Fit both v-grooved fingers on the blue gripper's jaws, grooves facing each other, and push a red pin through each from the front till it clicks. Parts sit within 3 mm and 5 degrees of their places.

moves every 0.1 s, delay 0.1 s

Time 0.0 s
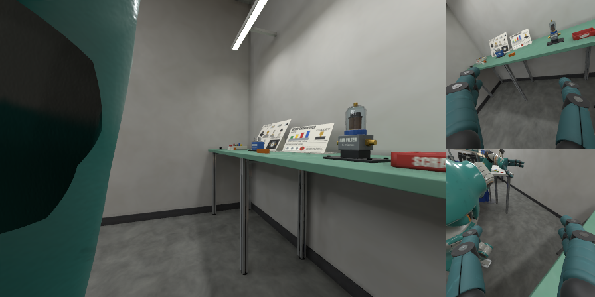C501 R567463272416531544538478590126t500425646i512574647m488574647e626490188 L436463322574513567556544430126t500575645i512426647m488426647e393524253 E544501

hold
R500498500 L500498500
R500493500e498498504 L500494500e500496503
R499487499e497494505 L499488500e500491505
R499481499e496489505 L499482500e499485505
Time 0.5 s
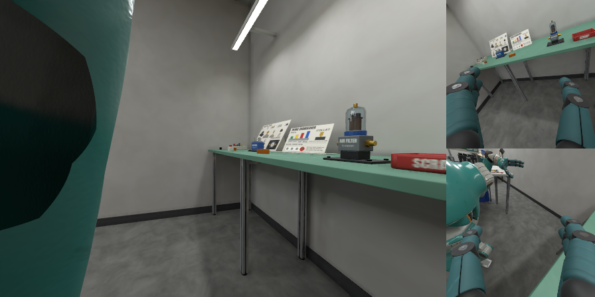C501 R567463271416531544538478590126t500425646i512574647m488574647e625491189 L436463322574513567556544430126t500575645i512426647m488426647e393524254 E544501

R500476500501500499500e496483506 L500477499500500500500e497480505
R500471500e496478506 L500472499e495476506
R500472500e496477504 L500473500501500499500e496477506
R499476499e496479502 L500476500e498480505
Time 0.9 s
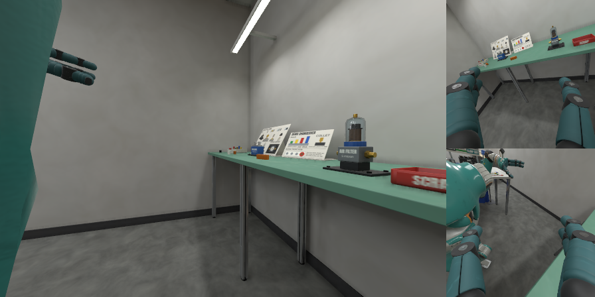C501 R566460270416531544538477589126t500425646i512574647m488574647e623492190 L435461321574512567556544430126t500575645i512426647m488426647e390524256 E544501

R499478499e496480501 L500478499e498481504
R500479500e496480500 L499480499e499482503
R500479500e495479500 L499480499e499482504
R499478500e495478499 L500479500e499481505
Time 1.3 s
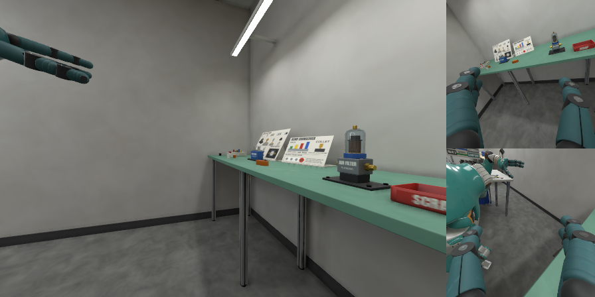C501 R565461269416531544538477589126t500425646i512574647m488574647e620493190 L433462320574511567556544430126t500575645i512426647m488426647e389526257 E544501

R499477499501500499500e494477499 L500478500e499480504
R500477499e493476498 L499477499e499480504
R500477500e492475498 L499477499e498480505
R499478500e491476498 L500478500500500500500e498481505
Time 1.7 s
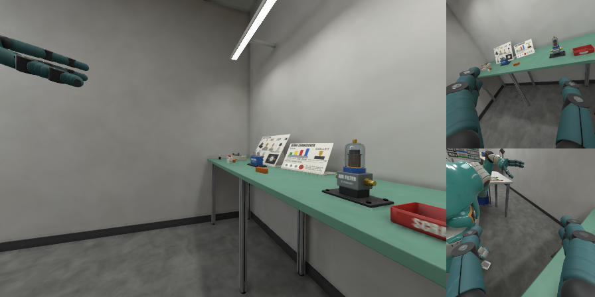C501 R564462268416532544538475589126t500425646i512574647m488574647e616494188 L432464318574511567557544430126t500575645i512426647m488426647e387529258 E544501

R500480500e490477497 L500480500e498482505
R500480500e488478498 L500480500e497482506
R501484501e486480498 L501482501e497483507
R502490502499500501500e484483496 L502488502499500501500e499486506
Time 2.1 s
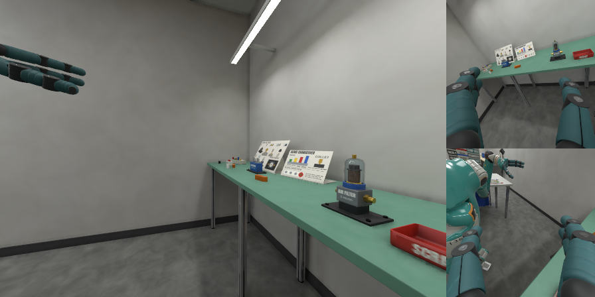C501 R563466267416532544538476589126t500425646i512574647m488574647e610498186 L432468318574511567557544430126t500575645i512426647m488426647e385534260 E544501

R502498503498500501500e488492498 L502495502e499491504
R502504502498500501500e494501501 L502500501499500501500e499496502
L501502501499500501500
L500498500
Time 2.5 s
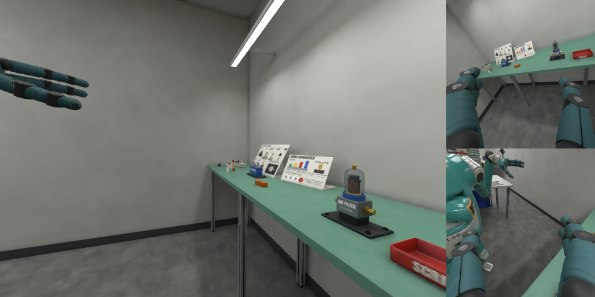C501 R564473268415531543538479590126t500425646i512574647m488574647e607502186 L432472319574513566556544429126t500575645i512426647m488426647e385537261 E544501

hold
hold
B501501502
B506504507
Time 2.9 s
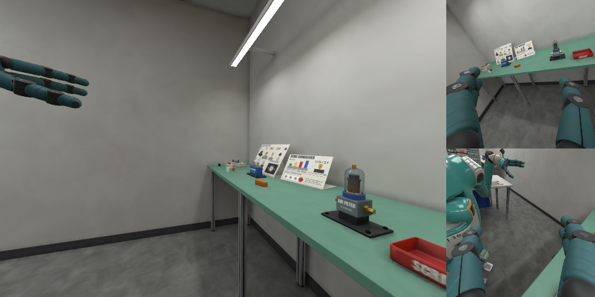C501 R564472268416531544538478590126t500425646i512574647m488574647e607501186 L432472319574513566556544430126t500575645i512426647m488426647e384536261 E544501

B514509516
B522515525
B529520534
R500500503 B535525541
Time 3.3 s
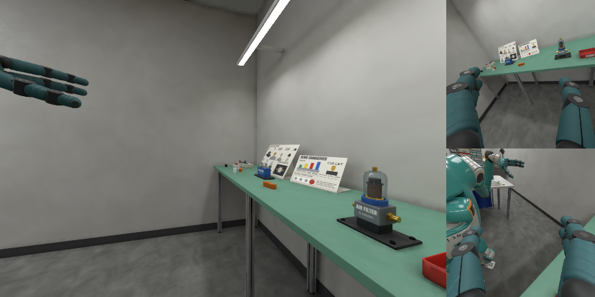C501 R564472268416531544538478590126t500425646i512574647m488574647e607501186 L432472318574513566556544430126t500575645i512426647m488426647e384536261 E544501

B541529548
B545533554
B549536559
B552538562
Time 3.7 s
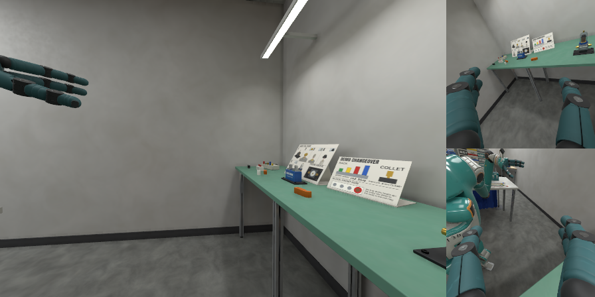C501 R564472268416531544538478590126t500425646i512574647m488574647e607501186 L432472318574513566556544430126t500575645i512426647m488426647e384536261 E544501

B554539565
B555541566
B555541567
B554540566
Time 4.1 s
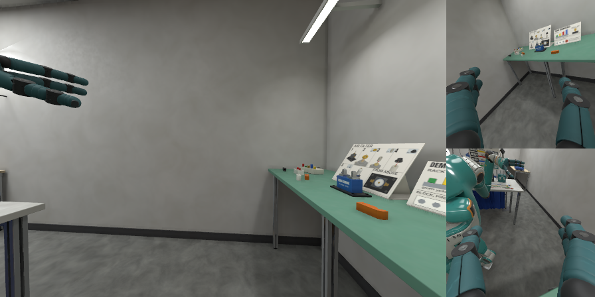C501 R564472268416531544538478590126t500425646i512574647m488574647e607501186 L432472318574513566556544430126t500575645i512426647m488426647e384536261 E544501

B552538563
B550536559
B546533554
B540529548
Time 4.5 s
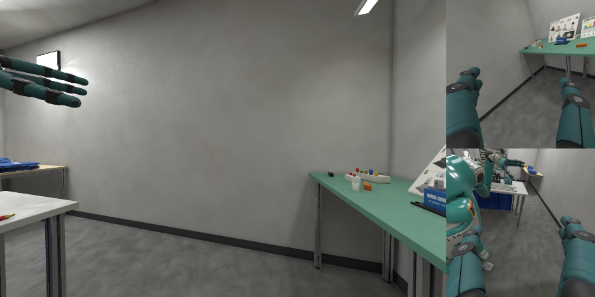C501 R564472268416531543538478590126t500425646i512574647m488574647e607501186 L432472319574513566556544429126t500575645i512426647m488426647e384536261 E544501

B535525542
B528520534
B521515525
B514509516
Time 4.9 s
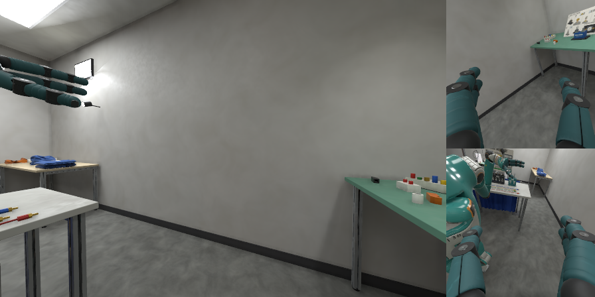C501 R564472268416531543538478590126t500425646i512574647m488574647e607501185 L432472319574513566556544429126t500575645i512426647m488426647e384536260 E544501

B507504508
B502501501
B501502497
B503504494
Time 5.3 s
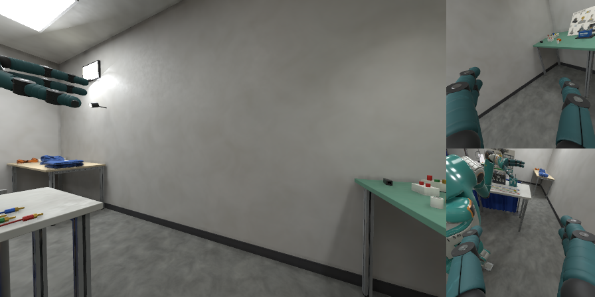C501 R564472268416531544538478590126t500425646i512574647m488574647e607501186 L432471318574513566556544430126t500575645i512426647m488426647e384536261 E544501

B505507492
B507509490
B509511487
B510513485
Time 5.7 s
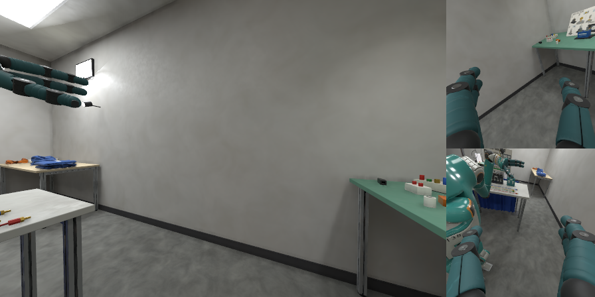C501 R564472268416531544538478590126t500425646i512574647m488574647e607501186 L432472318574513566556544430126t500575645i512426647m488426647e384536261 E544501

B511515483
B512516480
B514518477
B515520476
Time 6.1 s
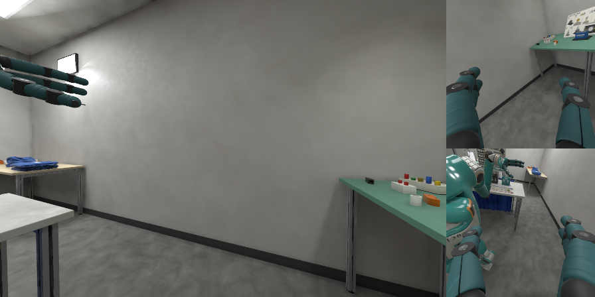C501 R564472268416531544538478590126t500425646i512574647m488574647e607501186 L432472318574513566556544430126t500575645i512426647m488426647e384536261 E544501

B516522474
B518523471
B519525469
B521526467
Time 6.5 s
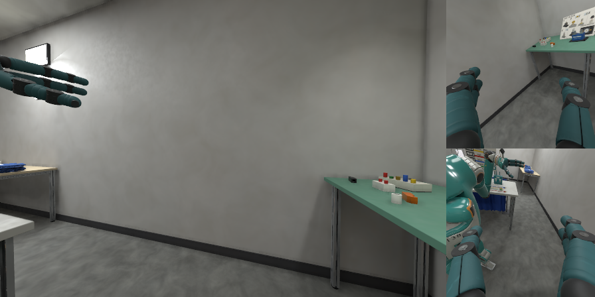C501 R564472268416531544538478590126t500425646i512574647m488574647e607501186 L432472318574513566556544430126t500575645i512426647m488426647e384536261 E544501

B522528466
B523529464
B523531462
B525532460
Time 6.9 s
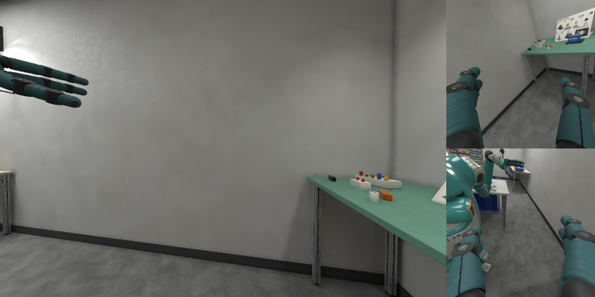C501 R564472268416531544538478590126t500425646i512574647m488574647e607501186 L432472318574513566556544430126t500575645i512426647m488426647e384536261 E544501

B526533459
B527534458
B527535457
B528536455
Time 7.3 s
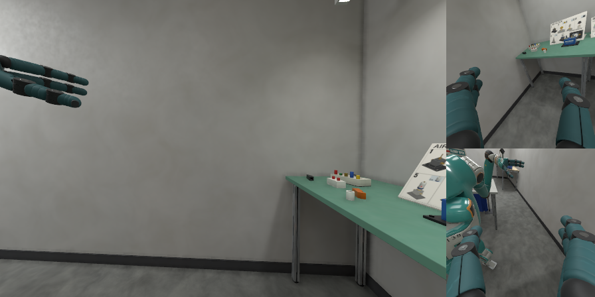C501 R564472268416531544538478590126t500425646i512574647m488574647e607501186 L432472319574513566556544430126t500575645i512426647m488426647e384536261 E544501

B529537454
B530537453
B531538453
B531539451
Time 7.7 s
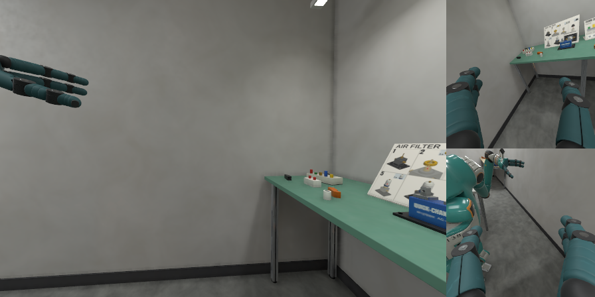C501 R564472268416531544538478590126t500425646i512574647m488574647e607501186 L432472319574513566556544430126t500575645i512426647m488426647e384536261 E544501

B531539451
B531539451
B532540451
B532540450
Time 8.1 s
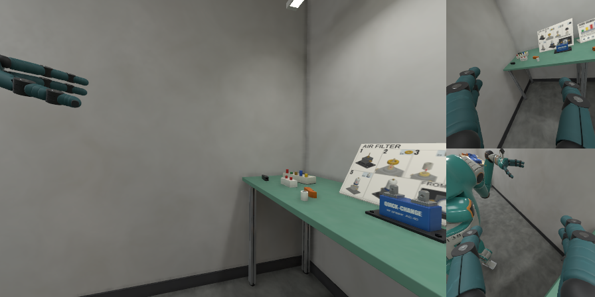C501 R564471268416531544538478590126t500425646i512574647m488574647e607501186 L432471318574513566556544430126t500575645i512426647m488426647e384536261 E544501

B532540450
B531539450
B531539451
B531539451
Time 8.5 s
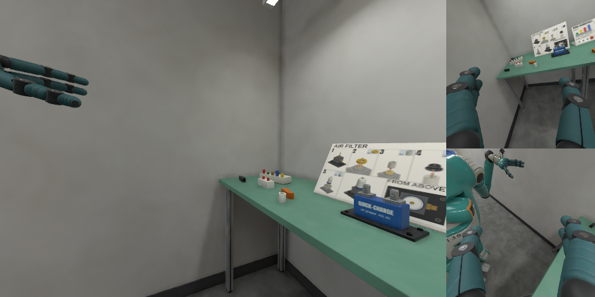C501 R564471268416531544538478590126t500425646i512574647m488574647e607501186 L432472319574513566556544430126t500575645i512426647m488426647e384536261 E544501

B531539452
B531539452
B531538452
B530537453
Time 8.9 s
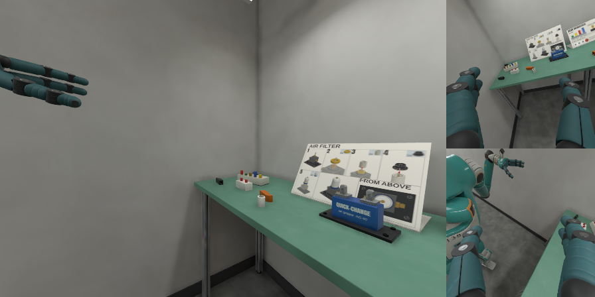C501 R564471268416531544538478590126t500425646i512574647m488574647e607501186 L432472319574513566556544430126t500575645i512426647m488426647e385536261 E544501

B529537454
B528536455
B527535456
B527534458
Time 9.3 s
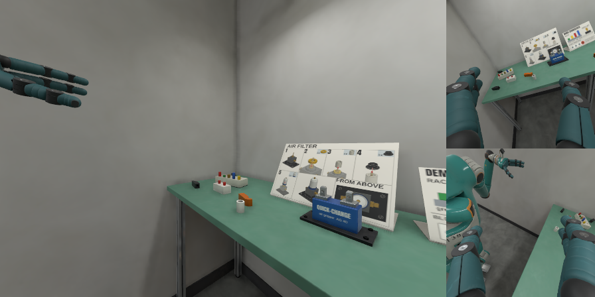C501 R564471268416531544538478590126t500425646i512574647m488574647e607501186 L432472319574513566556544430126t500575645i512426647m488426647e385536261 E544501

B526533459
B525532461
B524531462
B523529464
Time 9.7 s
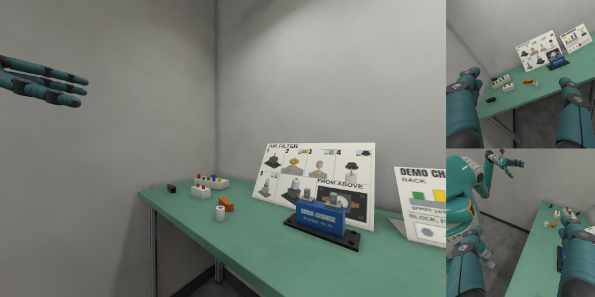C501 R564472268416531544538478590126t500425646i512574647m488574647e607501186 L432472319574513566556544430126t500575645i512426647m488426647e384536261 E544501

B521527466
B520526468
B519525469
B518523471
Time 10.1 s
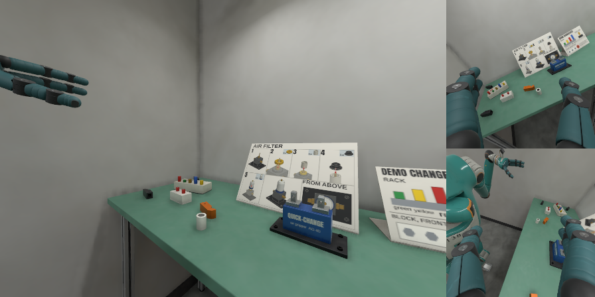C501 R564472268416531544538478590126t500425646i512574647m488574647e607501186 L432472318574513566556544430126t500575645i512426647m488426647e384536261 E544501

B516521474
B515520476
B514518478
B512516480
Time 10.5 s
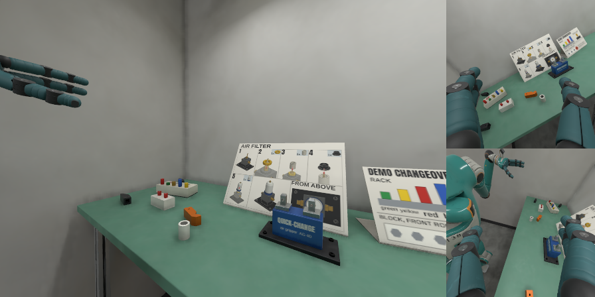C501 R564472268416531544538478590126t500425646i512574647m488574647e607501186 L432472319574513566556544430126t500575645i512426647m488426647e384536261 E544501

B510514482
B509513485
B508511487
B506508490
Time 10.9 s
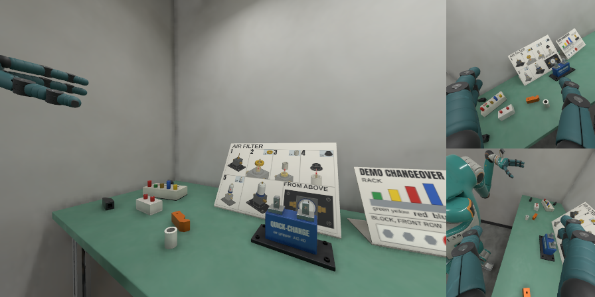C501 R564472268416531544538478590126t500425646i512574647m488574647e607501186 L432472319574513566556544430126t500575645i512426647m488426647e384536261 E544501

B505506492
B503504495
B502503497
hold
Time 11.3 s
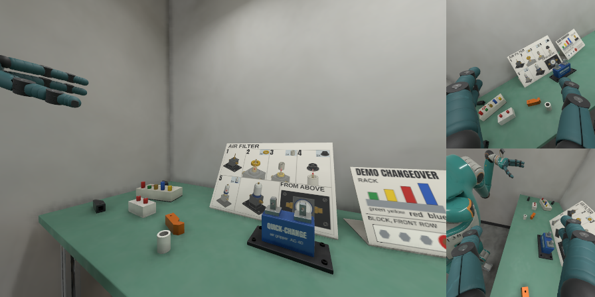C501 R564472268416531544538478590126t500425646i512574647m488574647e607501186 L432472319574513566556544430126t500575645i512426647m488426647e384536261 E544501

hold
hold
hold
E495509
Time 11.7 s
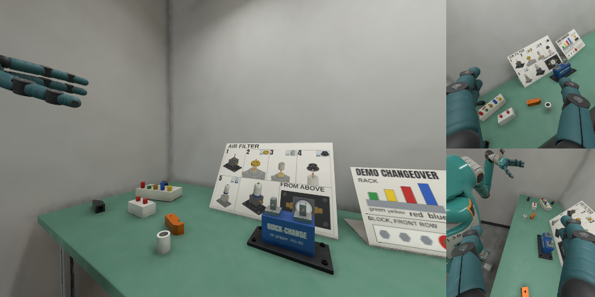C501 R564472268416531544538478590126t500425646i512574647m488574647e607501186 L432471318574513566556544430126t500575645i512426647m488426647e384536261 E544501

E482532
E465561
E453583
E452586
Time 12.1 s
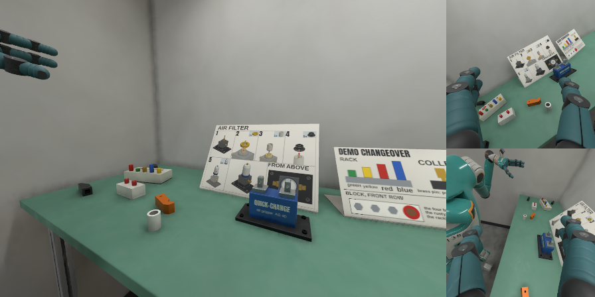C513 R558466274411531534528478593126t500425646i512574647m488574647e611496198 L422466310566513574563544436126t500575645i512426647m488426647e381531247 E537513

E463565
hold
hold
hold
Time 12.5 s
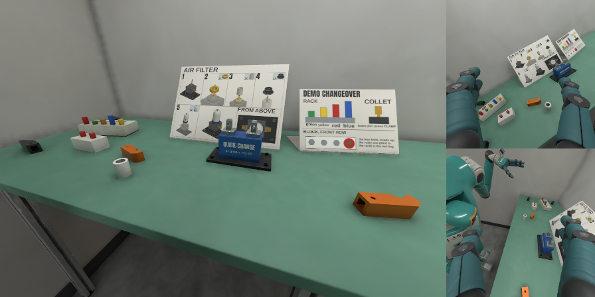C525 R552461282408531523516478596126t500425646i512574647m488574647e613490212 L412461300556513582571544445126t500575645i512426647m488426647e379525233 E530525

hold
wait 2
R501501500t500501500i500499500m500499500 L499500501t500499500i500501500m500501500
R503506503499500498500t500509500i500491500m500491500 L494498505498498499500t500491500i500509500m500509500
R507512506497501496500t500512500i500488500m500488500 L487497510496495498500t500488500i500512500m500512500
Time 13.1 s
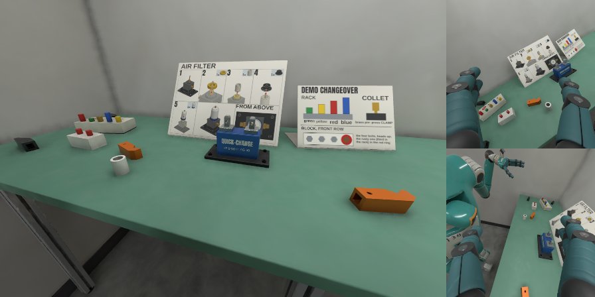C526 R552462282408532522515478596126t500428646i512571647m488571647e613490213 L410460301555513582572543445126t500572646i512429647m488429647e378524233 E530526

R512524510495501493500t500511500i500489500m500489500 L477496518494491497500t500489500i500511500m500511500
R517536514494501491500t500508499i500490499m500490499 L470495526492488496500t500492500i500511500m500511500
R519544516494501490500t500506500i500489500m500489500 L469497531490486495500t500493500i500511500m500511500
R519548516494501490500t500506500i500489500m500489500 L471500534490484494500t500494500i500511500m500511500
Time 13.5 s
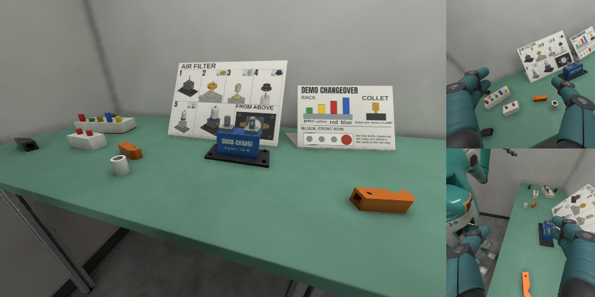C526 R559476288413545520515484598098t500441646i512556647m488556647e613490213 L399459311543521588582532453099t500560646i512444647m488444647e372517234 E530526

R518550515495500491500t500506500i500488500m500488500 L476503536490483494500t500494500i500511500m500511500
R518551514495500491500t500507500i500489500m500489500 L481505537490484495500t500494500i500511500m500511500
R518552514495500491500t500508500i500489500m500489500 L486509537489484495500t500493500i500511500m500511500
R517551513495500490500t500508500i500488500m500488500 L490512537489484494500t500492500i500511500m500511500
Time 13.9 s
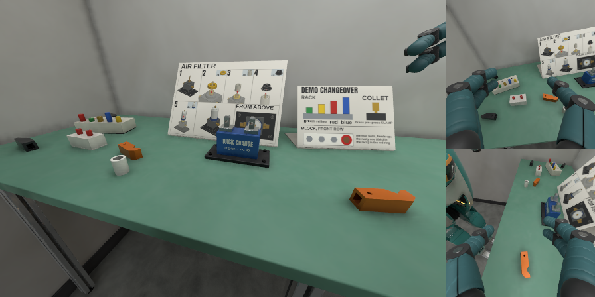C526 R566498294419557516512491599077t500448646i512543647m488543647e611492215 L390461327524532592593519469078t500552646i512457647m488457647e366507238 E530526

R516552512495500490500t500509500i500488500m500488500 L495515536490484494500t500491500i500512500m500512500
R516552510495499489500t500509500i500490500m500490500 L499518536490484495500t500491500i500511500m500511500
R513550508495499489500t500509500i500495500m500495500 L503520534490484495500t500491500i500505500m500505500
R510544507495499490500t500511500i500497500m500497500 L507522532490484495500t500491500i500504500m500504500
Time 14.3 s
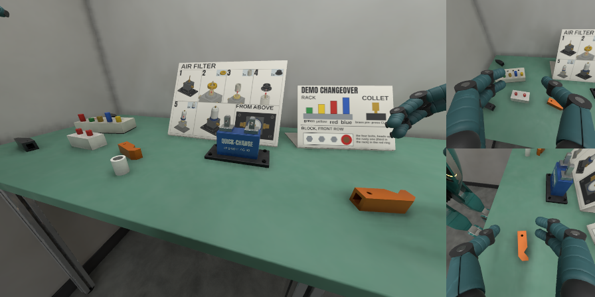C526 R573521297429569509510497599055t500459646i512531647m488531647e608495219 L389469343506545589599507489056t500542646i512469647m488469647e363499246 E530526

R506535504496500492500t500504500 L510524531489484494500t500489500
R502524502498500494500t500507499i500493499m500493499 L514526530489484494500t500494499i500507499m500507499
R500513501499500497500t500504500i500499500m500499500 L517527526489484494500i500501500m500501500
R499506500t500506499i500496499m500496499 L519529523490485495500t500497500
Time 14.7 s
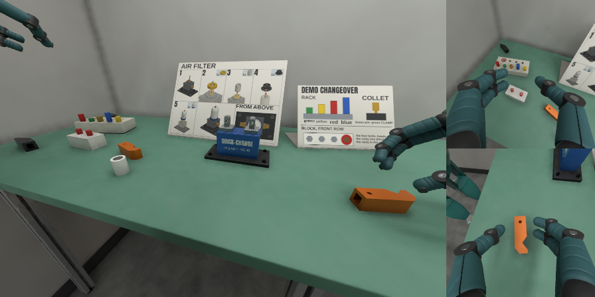C526 R574532298435575506509500600043t500467645i512527647m488527647e605496221 L394480355491559580599498512043t500533645i512473647m488473647e363489259 E530526

Rt500503500i500502500m500502500e502498499 L521530520490485495500i500498500m500498500
R500501500 L524531516490485494500t500498500
L526531512489484494500
L527532509489485494500e515480532
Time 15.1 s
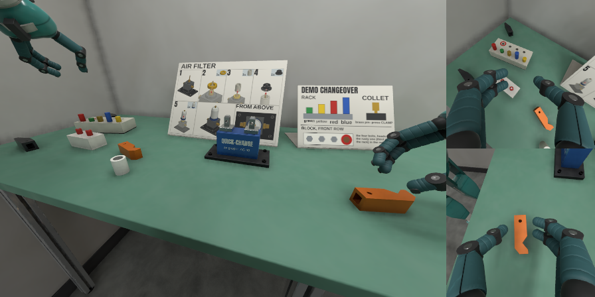C526 R574533298435576506509500600041t500470645i512528646m488528646e606496221 L404494362480572566594494535042t500530646i512471647m488471647e367479273 E530526

L528533505490485494500
L529534500490485494500
L530535495489485494500
L531534490489485494500
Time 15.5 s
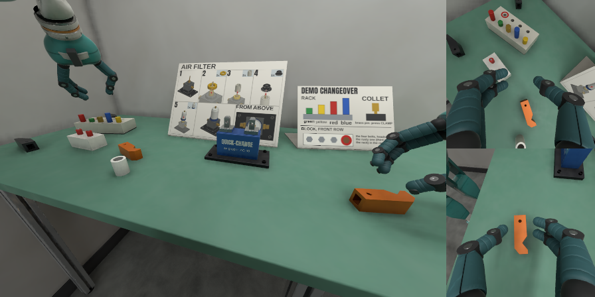C526 R574533298435576506509500600041t500470645i512528646m488528646e605496221 L416509362473583549582494556042t500530645i512471647m488471647e376475286 E530526

L532534484489485494500e522512524
L531534480489485494500e519505520
L527531477490486495500e514498515
R500499500 L523528477492488495500e510496510
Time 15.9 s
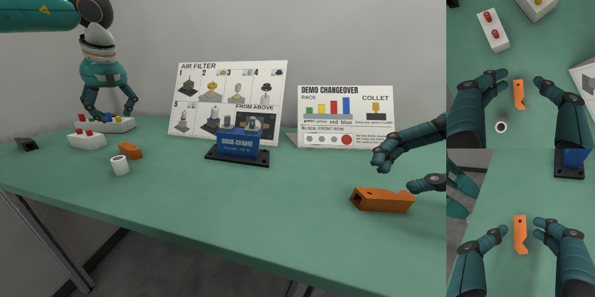C526 R574533298435576506509500600041t500470645i512528646m488528646e606496221 L429523354471591529568498574042t500530645i512471647m488471647e384477295 E530526

L516523482494492496500e507501506
L509517489496495497500
L503511495
L500506499
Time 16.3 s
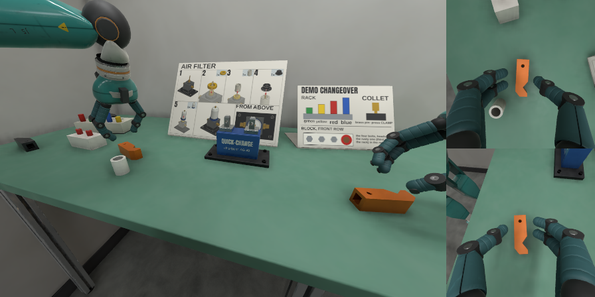C526 R574533298435575506509500600041t500470645i512528646m488528646e606496221 L434531348473594521561500579042t500530645i512471647m488471647e386478297 E530526

hold
hold
hold
L501504501t500498500i500502500m500502500
L502508502500501500500t500492498i500506499m500506499
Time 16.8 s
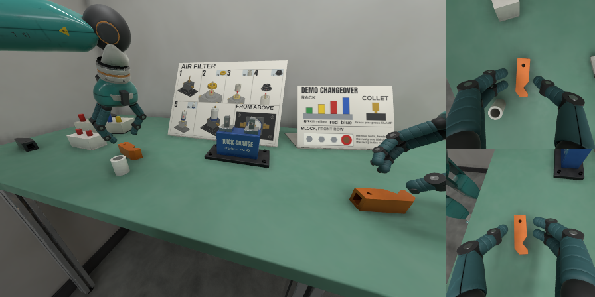C526 R574533298435575506509500600041t500470645i512528646m488528646e606496221 L434531348473594521561500579042t500530645i512471647m488471647e386479297 E530526

L501515503t500497500i500502500m500502500
L499520504t500491498i500507498m500507498
L498521503t500502501i500499500m500499500
L498519502
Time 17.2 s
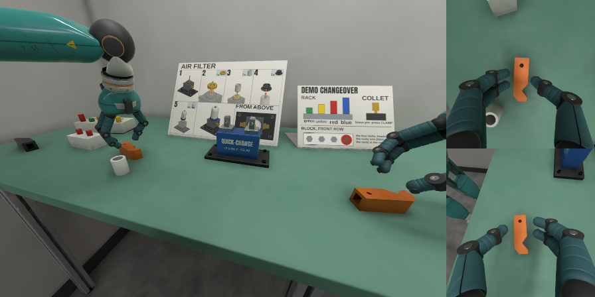C526 R574533298435576506509500600041t500470645i512528646m488528646e606496221 L434538350473594521562500579030t500523644i512476646m488476646e387483297 E530526

L499514501i500497501m500497501
L499508501
hold
L500501500
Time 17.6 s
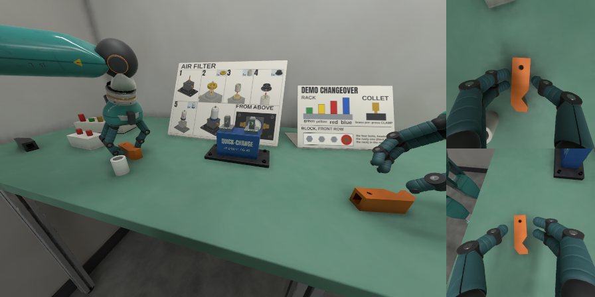C526 R574533298435576506509500600041t500470645i512528646m488528646e606496221 L433543350473594521562500579036t500527645i512474646m488474646e387485296 E530526

hold
hold
Lt500495500i500505500m500505500
hold
Lt500495500
